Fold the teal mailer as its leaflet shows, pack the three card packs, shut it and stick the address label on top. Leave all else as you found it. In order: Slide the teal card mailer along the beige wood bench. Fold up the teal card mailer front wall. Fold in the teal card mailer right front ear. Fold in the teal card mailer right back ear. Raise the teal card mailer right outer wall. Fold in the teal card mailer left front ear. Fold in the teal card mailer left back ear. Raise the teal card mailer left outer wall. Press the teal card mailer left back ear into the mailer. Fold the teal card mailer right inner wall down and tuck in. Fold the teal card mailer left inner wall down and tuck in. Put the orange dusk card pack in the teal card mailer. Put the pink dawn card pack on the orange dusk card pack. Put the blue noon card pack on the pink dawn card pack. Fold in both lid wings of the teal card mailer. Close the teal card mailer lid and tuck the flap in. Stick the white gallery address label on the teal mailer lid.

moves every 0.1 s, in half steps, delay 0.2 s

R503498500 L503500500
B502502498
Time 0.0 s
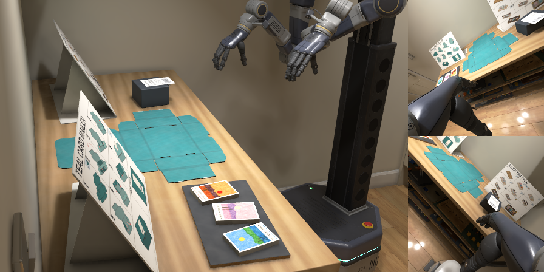C525 R531651723500600500415500447096t515488623i521606624m504606625r487607622l472604602e598653768 L583632642500600500585500553096t515512623i521394624m504394625r487393622l472396602e608622716

B508509493
R501500499 B517518487
B526526481
B532532476
L498502493 B538538472
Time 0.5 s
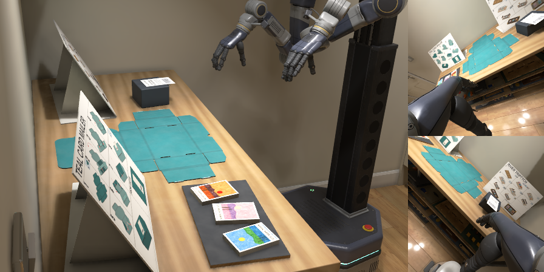C525 R529651720500600499414500450096t515488623i521606624m504606625r487607622l472604602e598653764 L579631638500600499586500550096t515512623i521394624m504394625r487393622l472396602e607622712

B542542469
B544543467
B544543466
B543543467
B541541469
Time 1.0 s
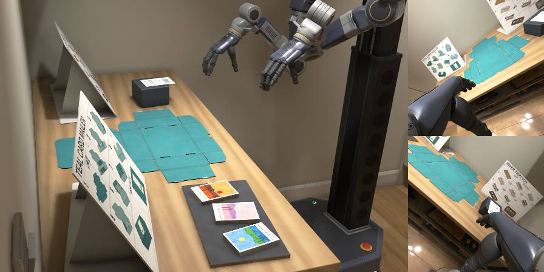C525 R519651703500600500408500460096t515488623i521606624m504606625r487607622l472604602e593653740 L559632615500600500592500540096t515512623i521394624m504394625r487393622l472396602e596622688

B536536472
B530530477
B523524482
B516516488
B508508494
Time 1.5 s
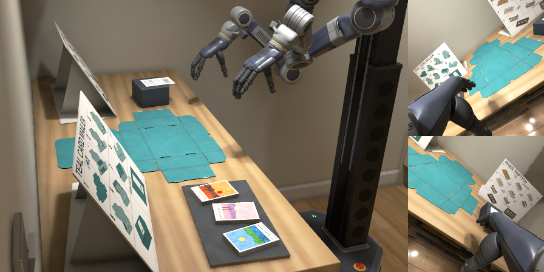C525 R508651689500600500405500470096t515488623i521606624m504606625r487607622l472604602e586653718 L538632597500600500595500530096t515512623i521394624m504394625r487393622l472396602e583622665

hold
hold
hold
hold
hold
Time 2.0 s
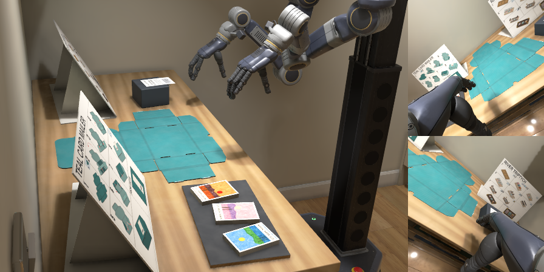C525 R507651688500600500404500472096t515488623i521606624m504606625r487607622l472604602e584653713 L536632596500600500596500528096t515512623i521394624m504394625r487393622l472396602e580622661

hold
hold
hold
hold
hold
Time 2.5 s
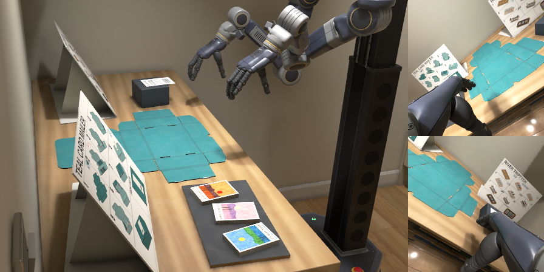C525 R507651687500600500404500472096t515488623i521606624m504606625r487607622l472604602e584653713 L535632595500600500596500528096t515512623i521394624m504394625r487393622l472396602e580622661

Lm500503500
Li498500500m500520498r500513502l500503502
Li496500500m500547483r500540494l502524507
Li495500500m502555459r502561468l506556494
Lm502538455r503550450l507560465
Li498500500m502514468r502524457l504537454
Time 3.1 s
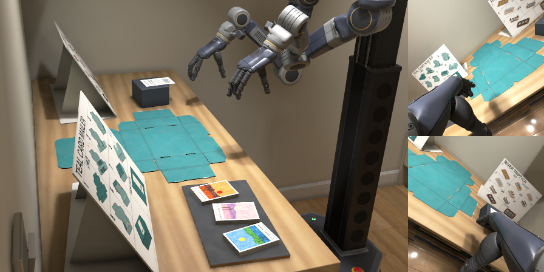C525 R507651687500600500404500472096t515488623i521606624m504606625r487607622l472604602e584653713 L535632596500600500596500528085t515512623i518395624m504431616r487423620l473412609e580622661

Lr501505479l501508468
Ll500499486
Lr500499495l501499494
Rm500497500
Ri498500500m500480498r500487501l500497502 Lr500500498
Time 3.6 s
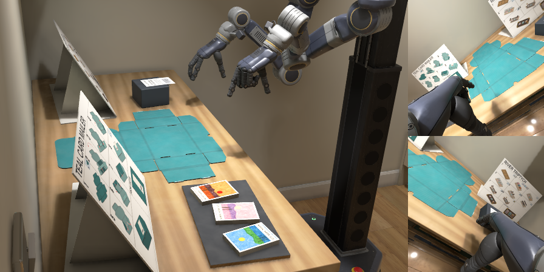C525 R507651687500600500404500472096t515488623i521606624m504606625r487607622l472604602e584653713 L535632596500600500596500528072t515512623i515395624m506456575r490461571l478461563e580622661

Ri496500500m501453483r500460494l502476507 Lr500500499
Ri495500500m502445459r502439468l506444494
Rm502462454r503450451l507440465
Ri498500500m501485468r502477458l504463454
Rl501492468
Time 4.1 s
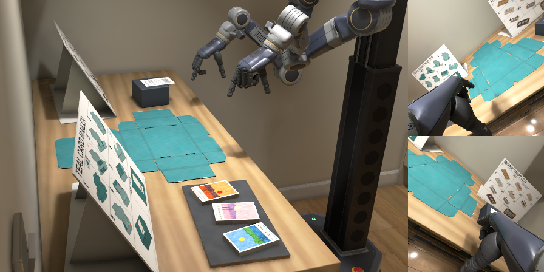C525 R507651687500600500404500472075t515488623i517605624m505550596r488551603l476560605e584653713 L535632596500600500596500528072t515512623i515394624m506456575r490460567l479461559e580622661

Rr500500494l500501486
R501500499t500501500i500498500r500500494l501501494 L501500499t500498500i500501500
R475506483503498500500t500510501i500490501 L481512483500502497500t500490502i500509502
R437514460505494497500t500513501i500487501 L452528460498504493500t500487501i500512501
R413520444508492494500t500514499i500485494 L435538447498504490500t500493501i500508501
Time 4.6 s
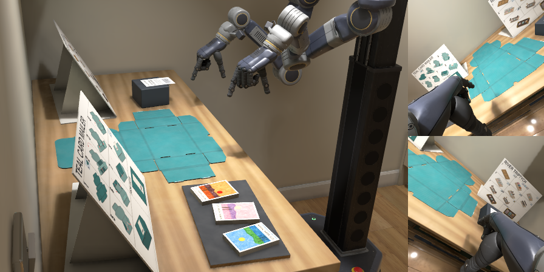C525 R506651687500600500404500472069t515489623i515603624m506543575r490540568l479539560e584653713 L535632595501600500596500528070t515511623i515396624m506456575r490460567l479461559e580622661

R409522443508492494500t500512493i500486487 L429540444497504489500t500496500i500505500e456492456
R412522445508494497500t500510489i500494492 L432540444497504492500e459488456
R415520445508494497500t500503494i500497493 L435538447497504492500t500489501i500512501m500500498r500499498l500500499e462488450
R415520448508492497500t500503493 L436536448497504492500t500497500i500502500m500501500r500500499l500500501e463488445
R409522451507492498500t500504498i500496498 L435538447497504492500t500490500i500510500m500501499r500500498l500500499e463486443
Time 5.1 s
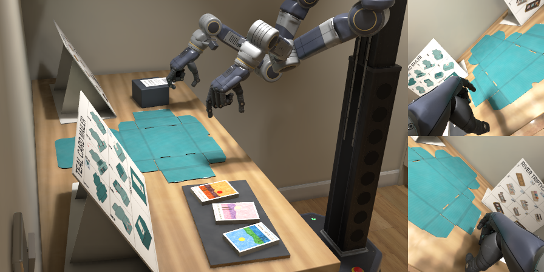C525 R482658673506599508406508466038t515510616i516583615m506543575r490540566l479539559e565648705 L516643581511599498597490524053t515500625i516408625m506456575r490460567l479461559e569620649

R406526458507492498500t499501498i499500500 L433540446495504490500t500503499i500496499r500500499l501500500e464484438
R405528466508492497500t500501498 L430538446495504490500m500500501r500500501l500500501e467482435
R415526472507492495500t500500498 L438534450495504493500m500500501r500500501l500500501e471480434
R429522477505492497500 L445530456497504495500e477478436
R445516480506494500500 L448528459497504495500
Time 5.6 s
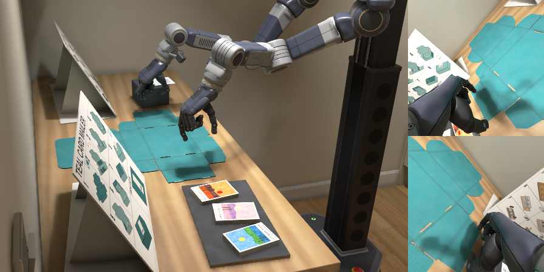C525 R457665661510598517410516459034t515512612i515581612m506543575r490540566l479539559e544633697 L498654566521598494596481520047t515496624i515411625m506457574r490460566l479461559e559615633

R471508490 L447528458497504495500
L447530458497504495500
R501500501500500500500 L463520469497502495500
L487506488
hold
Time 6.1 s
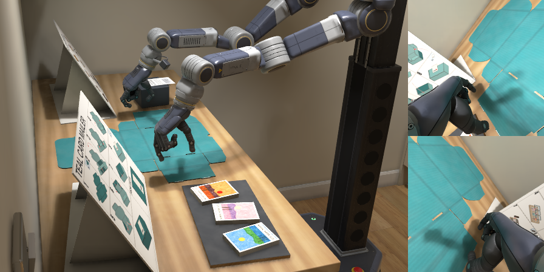C525 R447668658511597521412519457034t515513611i515581612m506543575r490540566l479539559e534619693 L483663554528596491595474517049t515497624i515410625m506457574r490460566l479461560e553608612

R504498504
hold
hold
hold
hold
hold
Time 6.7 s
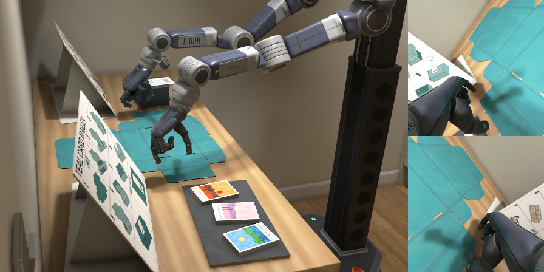C525 R447668658511597521412520457034t515513611i515581612m506543575r490540566l479539559e534619693 L482663553528596491595474517049t515497624i515410625m506457574r490460566l479461560e553607608

R506496503 L506496503
hold
hold
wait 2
Le505508488
Le513522479
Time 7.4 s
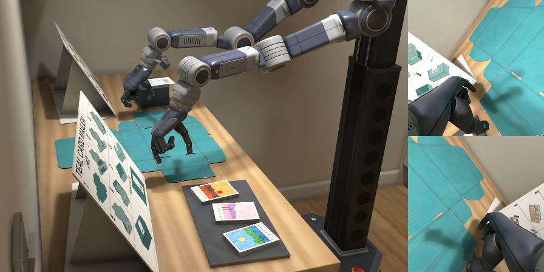C525 R447668658511597521412520457034t515513611i515581612m506543575r490540566l479539559e534619693 L482663553528596491595474517049t515497624i515410625m506457574r490460566l479461560e553607609

Le514522478
Le513518477
Le513516474
Le516516474
Le515514471
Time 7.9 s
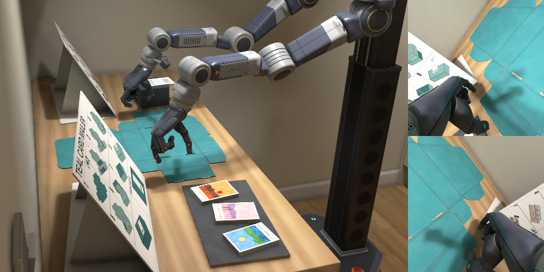C525 R447668658511597521412520457034t515513611i515581612m506543575r490540566l479539559e534619693 L482663553528596491595474517049t515497624i515410625m506457574r490460566l479461560e555612605

Le515512471
Le514508472
Le514506469
Le514504469
Le514502469
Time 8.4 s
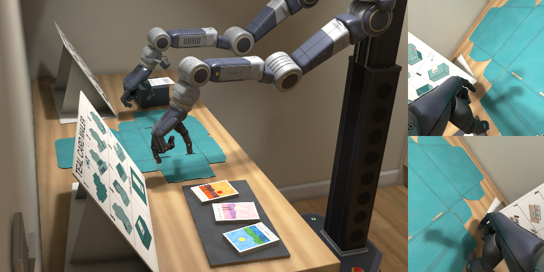C525 R447668658511597521412520457034t515513611i515581612m506543575r490540566l479539559e534619693 L482663553528596491595474517049t515497624i515410625m506457574r490460566l479461560e560617598

hold
hold
hold
R502514504 L500514506
R499532507 L499532507
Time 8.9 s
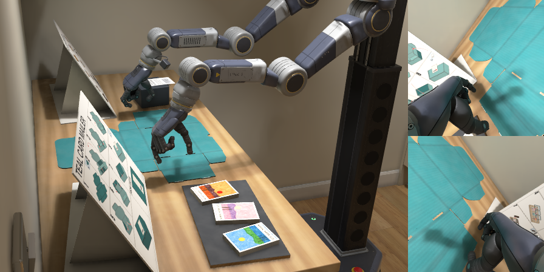C525 R447668658511597521412520457034t515513611i515581612m506543575r490540566l479539559e534619693 L482663553528596491595474517049t515497624i515410625m506457574r490460566l479461560e562618593

R499540507 L499540507
R499538507 L500538506
R502530504 L503530505
R510518504 L509520505
R529508510 L529508510
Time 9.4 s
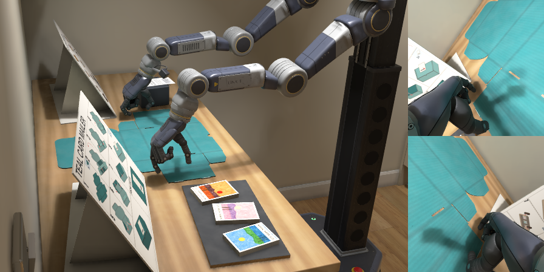C525 R446677659512597521412520457034t515513611i515581612m506543575r490540566l479539559e534619693 L482672554528596491595474517049t515497624i515410625m506457574r490460566l479461560e563619593

R549502517 L549500517
R562502521 L558498519
R564502522 L559498521
R568502523i501500500 L565498523
R574502526 L572500524
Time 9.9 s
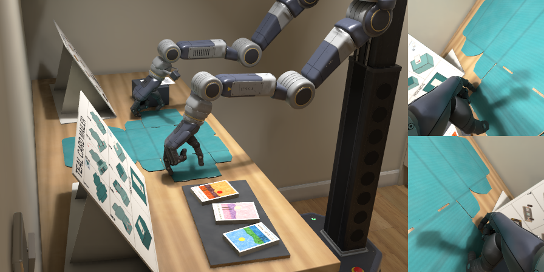C525 R456679662510597521412519457035t515513611i515582612m506543575r490540566l479539559e542631696 L492674558527596491595474517049t515497624i515409625m506457574r490460566l479461560e570630597

R575502524 L571500523
R571500523i500499500 L566498522
R564500522 L561498519
R556502521 L552500517
R549500517 L546500514
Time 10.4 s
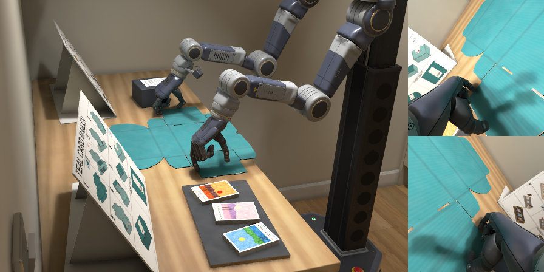C525 R475679668510597521412519457035t515513611i515582612m506543575r490540566l479539559e557644703 L511674564527596491595474517049t515497624i515409625m506457574r490460566l479461560e584643604

R543500515 L543500515
R537500512 L536500514
R532500510 L529498510
R519500506 L519498506
R506498503500500500500 L506498503
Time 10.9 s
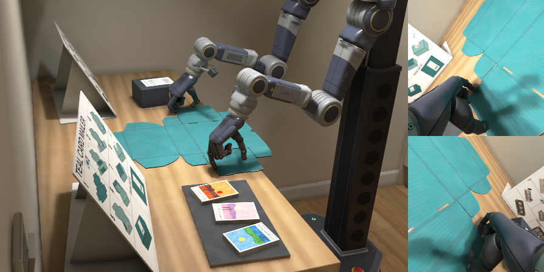C525 R487679672511597521412519457034t515513611i515581612m506543575r490540566l479539559e568649707 L522674567528596491595474517049t515497624i515409625m506457574r490460566l479461560e594648607

R497484500 L497484500
R497470497 L493470502501504501500
R515472492496496504500 L494476516502516504500
R533482487492494509500 L495488530500526506500
R528492493495496509500 L500496524502520504500
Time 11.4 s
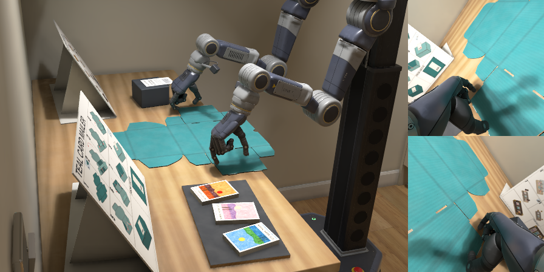C525 R488675672510597520412518456034t515513611i515581612m506543575r490540566l479539559e568649707 L522670568527596491596475514049t515497624i515410625m506457574r490460566l479461560e594648607

R511496497
R501500499
hold
hold
hold
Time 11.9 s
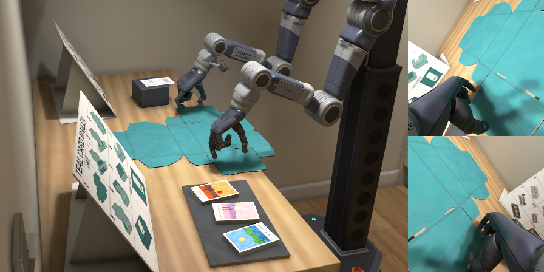C525 R492674670505598518412513454034t515513611i515581612m506543575r490540566l479539559e573651709 L522670572523597489597477503049t515497624i515410625m506457574r490460566l479461560e595648608

R522492493495496506500 L501496520500514503500
R540488485491492510500 L498494536503530505500
R546488482489492512500 L495494541503536505500
R546488482489492512500 L495494541502536507500
R546488482491492513500 L495494541503534508500
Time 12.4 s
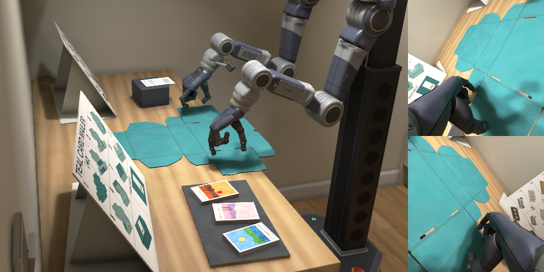C525 R497672668500599513414506450034t515513611i515581612m506543575r490540566l479539559e578652710 L521669577519597487597479488049t515497624i515410625m506457574r490460566l479461560e596649608

R546488482491492513500 L495494539505534507500
R544490483489492512500 L497496540503534505500
R544490483489492512500 L497496540503534505500
R546488482491492513500 L497496540505536507500
R546488482491492513500 L495494539505536507500
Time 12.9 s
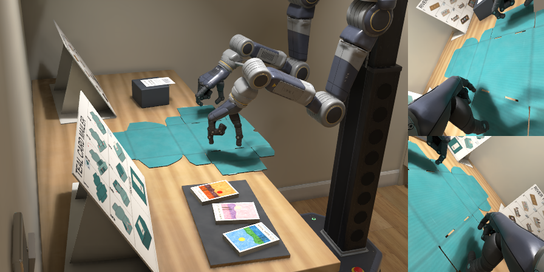C525 R509669662487599503418491444034t515513611i515581612m506543575r490540566l479539559e592654717 L519668588508598485589486456049t515497624i515410625m506457574r490460566l479461560e597649609

R546490482489492512500 L495494539503534508500
R544490483489492512500 L495496539503534508500
R546492482489492512500 L497496540503534505500
R547496480489492512500 L495494539503534505500
R547502480491490510500 L495496539505534507500
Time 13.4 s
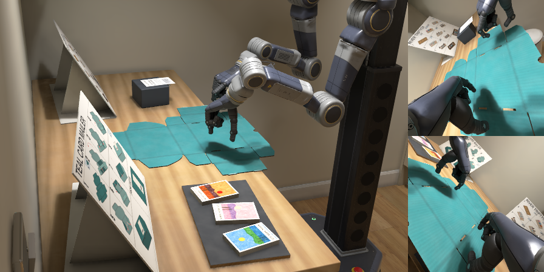C525 R521666656475596492425475439034t515513611i515581612m506543575r490540566l479539559e605652725 L516667599496599487570493428049t515497624i515410625m506457574r490460566l479461560e597649608

R546506479492490512500 L496506537505532507500
R547510478491492510500 L499530526502524504500
R547514480492492509500 L499552513500512503500
R546516479492492509500 L502546504
R544520478491492508500 L501530501
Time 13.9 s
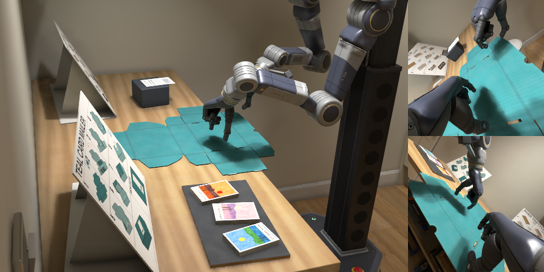C525 R533667650466592481433462436034t515513611i515581612m506543575r490540566l479539559e616648734 L515671608489599492547498412049t515497624i515410625m506457574r490460566l479461560e596649608

R543522479492492506500 L504522501500500500500
R539520484493494507500 L507522501
R525514490496496504500 L507522501
Li501499501
hold
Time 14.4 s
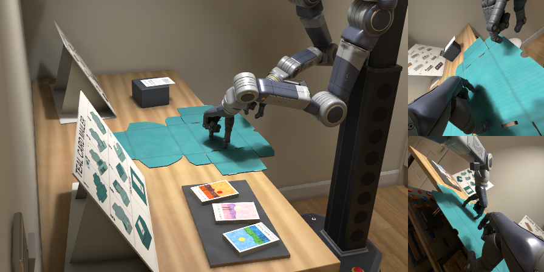C525 R544673644461588473441453434034t515513611i515581612m506543575r490540566l479539559e625643738 L515677608486599493547500412049t514497624i514410625m506457574r490460566l479461560e599650609

hold
hold
Li502498501
Lt502500501i503498501
R496500499 Li503498500
hold
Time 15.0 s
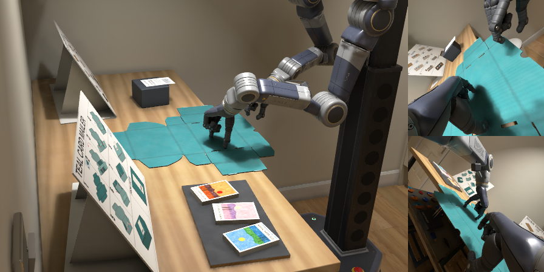C525 R545673644461588472441453434034t515513611i515581612m506543575r490540566l479539559e626642739 L515677608486599493547501412049t514497624i514410626m506457574r490460566l479461560e599650609

R496502499 Lt501497500i502499500
L506522500t501491500i501505501m500500498r500500498l500500498
Lt501486500i501511501m500500497r500500497l501500497
Lt501489500i501509500m500500497r500500497
L504524501t501493500i501506500m500500497r500500497l501499497
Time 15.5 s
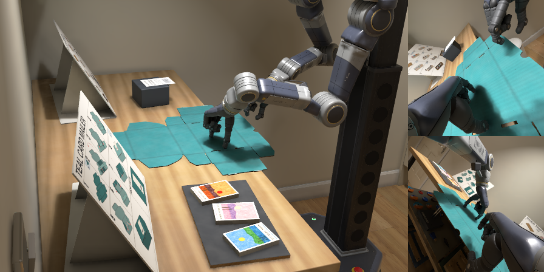C525 R544673644461588472441453434034t515513611i515581612m506543575r490540566l479539559e625643738 L515677608486599493547500412048t514496624i514410626m506457573r490460565l479461559e599650609

L504528501t502495500i502505500m500500497r500500497
L506528500t502497501i502503501m500500497r500500497l500500498
Lt502499501i502501501m500500497r500499498l500499499
Li502500501m500499499r500499500
Lt502501500m500500501r500499501l500500501
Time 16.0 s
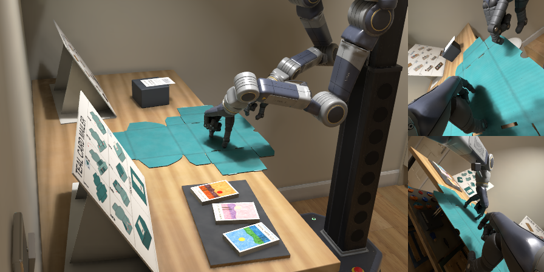C525 R544673644461588472441453434034t515513611i515581612m506543575r490540566l479539559e625643738 L515677609486599492547500412045t513494624i513411625m506457568r490460560l479460555e599650609

L505530497i502499500m500500503r500500502l500501502
R497512497 Lt502502500m500500503r500500502l500501502
R491534495499502501500 Lr500500502l500500502
R482546490 Li502499500m500500502r500500502
R472538486497502500500 Ll501500502
R468518485 Lt502503500
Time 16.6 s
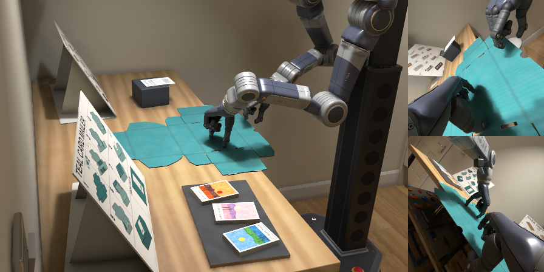C525 R543678644460587472441452435034t515513611i515581612m506543575r490540566l479539559e626643737 L515677609486599492547499412045t513494624i513411625m506456571r490459563l478460557e599650609

R467492486501502499500 Lm500500501r500500501
R468468482504504493500
R472446477504508487500
R469438472502512486500
R460442464495518488500 Li502498501
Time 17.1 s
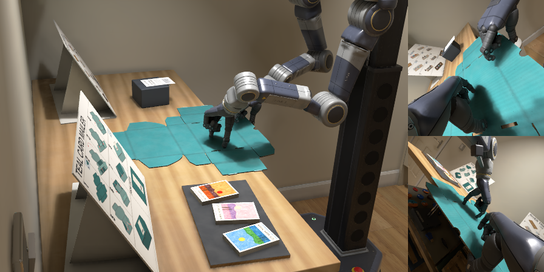C525 R535677639463589474437455437035t516511611i515581612m506543575r490540566l479539559e618648733 L515677609486599492547499412045t513494624i513411625m506457573r490459565l479460558e599650609

R447456463491518489500
R432476474490516491500t500504499
R426496487491510492500 Lm500500501
R425516500497500492500t500504498
R437522508501496493500t499505498
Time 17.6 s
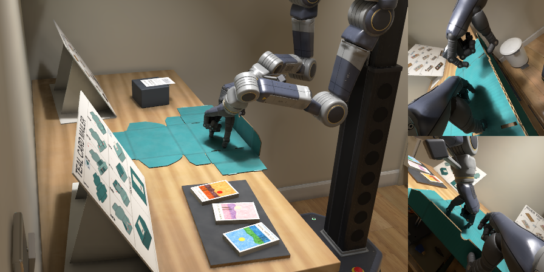C525 R522666632469591474424460449037t515510612i515581612m506543575r490540566l479539559e600653723 L515677608486599492547500412045t513494624i513411625m506457573r490459565l479460558e599650609

R464514508t497504498
R499502513503502503500t496503499
R533490529506510511500
R551488548508512512500t496501501
R546496568
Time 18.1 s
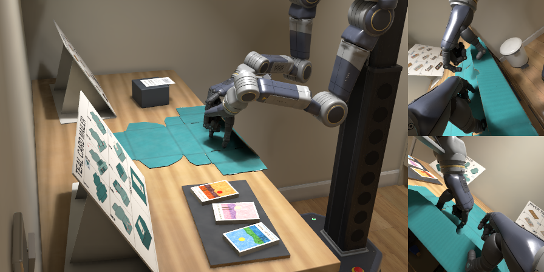C525 R515668635471592475423462449032t516514609i515581612m506543575r490540566l479539559e594654720 L515677608486599492547500412045t513493624i513410625m506457573r490459565l479460558e599650609

R531500579502502504500t499500501
R514492583504502504500t500499501
R506482583507504504500t502498500
R503478581507504504500t502498500
R502482564507504504500
